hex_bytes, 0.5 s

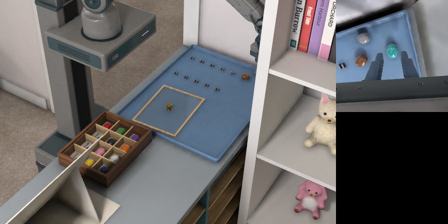R 355 1230 1643, 9 99 9, 70 -1 -71, 32. Base. Camera 1291, 0 65 76, 100 0 0

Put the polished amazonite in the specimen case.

7C18039DE7E87FE8EBB4F800800800
